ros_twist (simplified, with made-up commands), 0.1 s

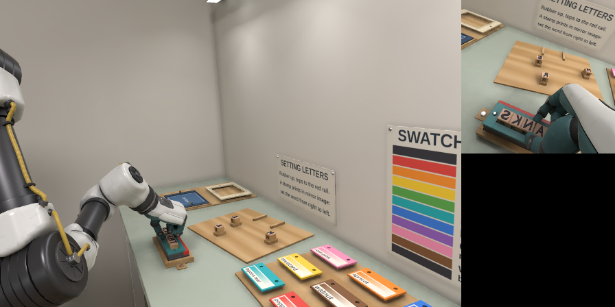R 335 -353 46, 32 19 -93, 50 -87 0, 7, tips 18 31 123, 16 62 124, 7 45 63, -10 42 57, -22 41 51. Base. Camera -500 -644 409, 97 14 -18, 12 -99 -7

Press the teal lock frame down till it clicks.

twist: {linear: {x: -0.002, y: -0.002, z: 0.137}, angular: {x: 0.00, y: 0.00, z: 0.00}}
gripper: {position: 0.009}
thumb: {thumb_x: 0.000, thumb_y: 0.000, thumb_z: 0.000}
index: {index_x: 0.000, index_y: 0.000, index_z: 0.000}
middle: {middle_x: 0.000, middle_y: 0.000, middle_z: 0.000}
ring: {ring_x: 0.000, ring_y: 0.000, ring_z: 0.000}
little: {little_x: 0.000, little_y: 0.000, little_z: 0.000}
cmd_vel: {linear: {x: 0.000, y: 0.000}, angular: {z: 0.00}}
